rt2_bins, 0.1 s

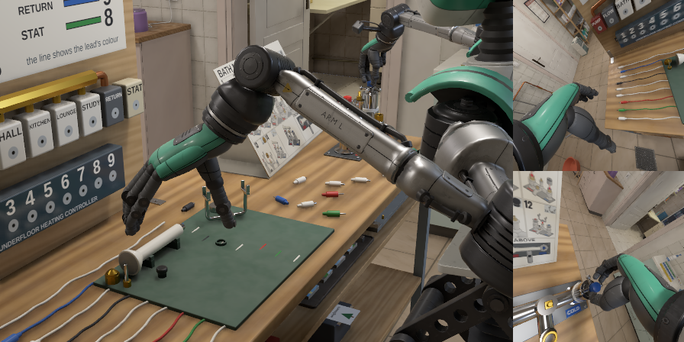R 508 -718 168, -1 0 -100, 72 -69 0, 27, tips 15 26 124, 23 67 125, 6 68 126, -10 41 59, -22 41 53. L 312 494 273, 1 0 -100, -88 -47 -1, 96, tips 15 12 123, 21 -106 124, 4 -106 125, -13 -107 122, -28 -104 102. Base. Camera -159 1139 648, 46 -81 -36, -87 -49 0

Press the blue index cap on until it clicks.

0 128 128 128 128 128 128 179 128 128 128 128 128 128 128 128 128 128 128 128 128 128 127 128 128 128 128 128 128 0 128 128 128 128 128 128 128 128 128 128 128 128 128 128 128 128 128 128
